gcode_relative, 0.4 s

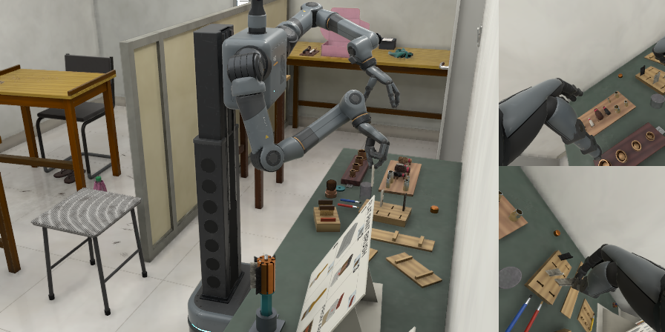R 490 -143 167, -7 -41 -91, 98 -18 0, 0, tips 23 39 124, 24 54 123, 6 44 75, -13 40 66. L 472 193 284, -3 -16 -99, -98 18 0, 96, tips 17 13 122, 29 -106 123, 6 -107 125, -18 -107 121. Base. Camera 583 -1856 885, -27 88 -39, 96 29 -1

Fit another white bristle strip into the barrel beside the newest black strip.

T1 G91 G1 X-0.7 Y-3.0 Z2.7 A0.0 B0.0 C-0.2 S0.0
